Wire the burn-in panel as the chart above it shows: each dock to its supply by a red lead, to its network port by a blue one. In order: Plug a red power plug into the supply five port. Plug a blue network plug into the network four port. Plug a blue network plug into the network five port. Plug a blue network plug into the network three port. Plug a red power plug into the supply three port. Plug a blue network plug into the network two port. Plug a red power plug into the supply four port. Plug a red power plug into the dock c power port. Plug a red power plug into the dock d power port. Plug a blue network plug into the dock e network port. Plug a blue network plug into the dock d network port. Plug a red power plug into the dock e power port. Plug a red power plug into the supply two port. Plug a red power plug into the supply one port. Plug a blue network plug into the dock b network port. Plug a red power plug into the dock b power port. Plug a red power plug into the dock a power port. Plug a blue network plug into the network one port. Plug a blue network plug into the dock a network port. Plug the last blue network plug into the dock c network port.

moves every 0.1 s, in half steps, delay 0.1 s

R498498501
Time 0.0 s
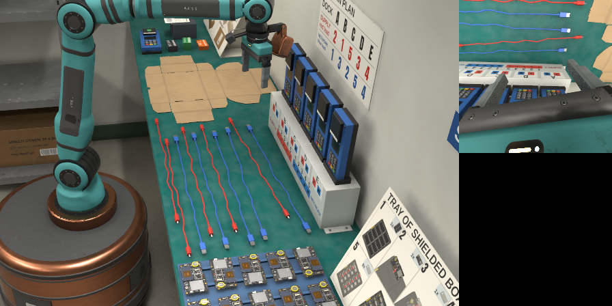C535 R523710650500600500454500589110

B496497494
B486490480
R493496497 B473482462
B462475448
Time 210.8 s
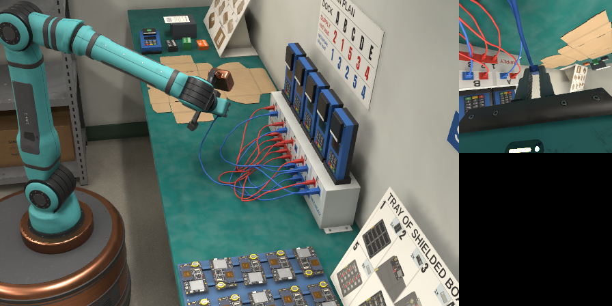C535 R499740648533567567411499545014

R581498437499544498500
R582498436499544498500
R582498436499546498500
R582500436499546498500
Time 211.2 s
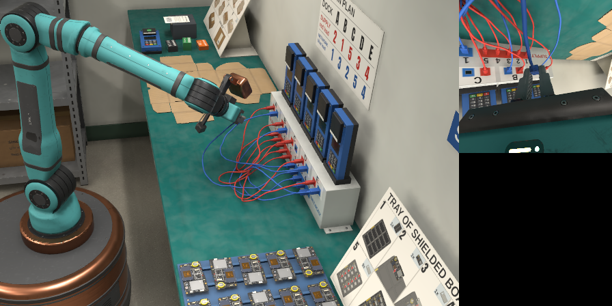C535 R514739636550567555426499568014

R582502436499546498500
R584506435498544497500
R586518434499544498500
R584526435499544498500
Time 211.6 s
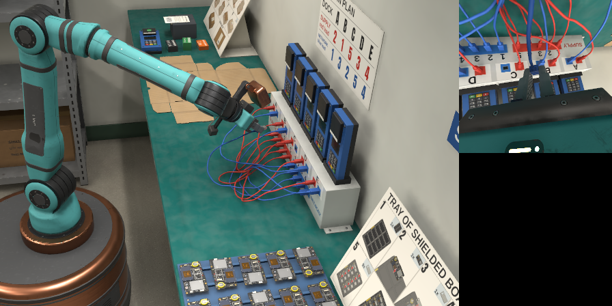C535 R530740624564566539448499586014

R577538447499542498500
R567544463499538498500
R549542484497530499500
R534534497497522499500
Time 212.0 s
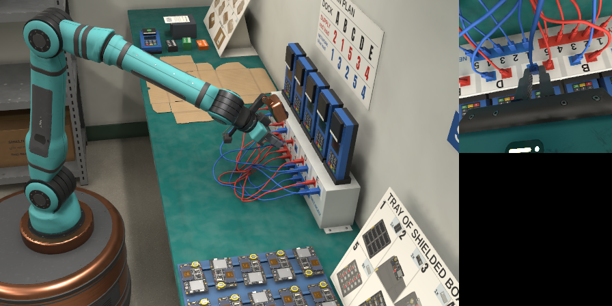C535 R543747615572566522471499596014

R517520503
R505508504499506498500
hold
R498498501
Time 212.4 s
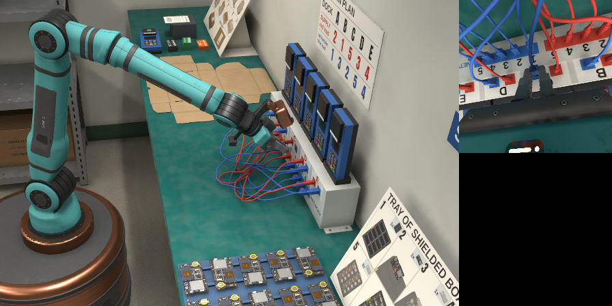C535 R547751615573566516479500598014

hold
hold
R504498502
R509498503
R515498505
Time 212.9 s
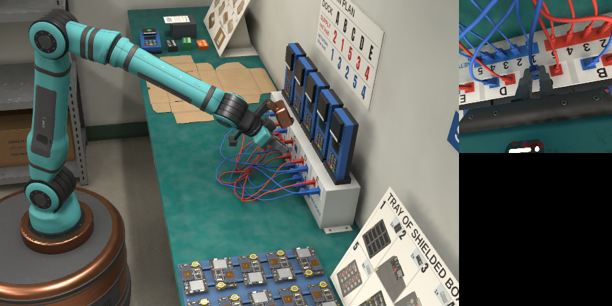C535 R547751615573566516479500598014

R519498507
R520496506
R520496506
R520498506
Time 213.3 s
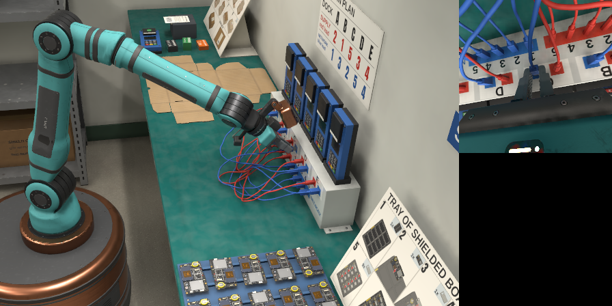C535 R551751615573566516479500598014

R523498506
hold
hold
hold
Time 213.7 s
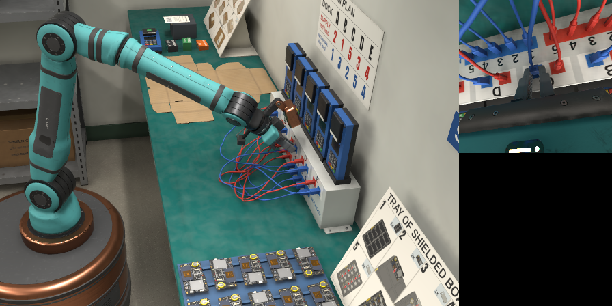C535 R553751616572567516479500598014

hold
R504498502
R501498502
R498498501
